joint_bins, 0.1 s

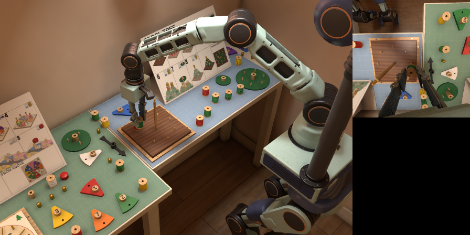R joints -30 47 13 71 -11 64 29, 511 373 126, -1 0 -100, -26 96 0, 29. Torso joints 333. Base. Camera -345 927 1125, 54 -46 -70, -65 -76 0

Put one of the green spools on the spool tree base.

128 131 127 131 127 122 129 43 128 128 128 128
